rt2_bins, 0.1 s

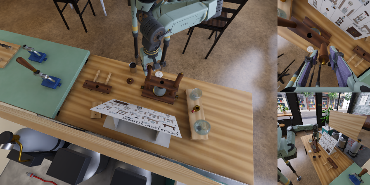R 598 127 254, 0 0 -100, 58 -81 0, 35. Base. Camera 968 213 843, -36 -15 -92, -32 95 -3

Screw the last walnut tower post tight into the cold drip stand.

0 128 128 128 128 128 169 180 128 128 128
